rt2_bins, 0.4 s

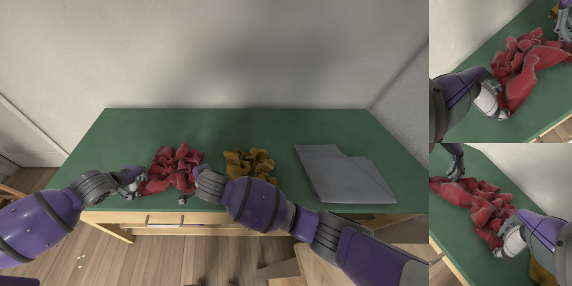R 376 50 147, 1 0 -100, 96 29 0, 27, tips 14 26 124, 21 68 125, 4 68 125, -12 63 122. L 377 275 147, 0 1 -100, -99 10 0, 44, tips 15 -16 124, 21 -75 125, 4 -75 125, -13 -76 122. Base. Head 0 49. Camera 95 0 713, 66 0 -75, 0 -100 0

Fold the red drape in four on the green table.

0 127 128 128 127 130 128 177 128 127 128 128 128 128 128 128 128 128 131 128 127 129 127 128 128 128 174 128 115 126 128 134 127 128 132 127 128 133 128 128 128 128 128 128
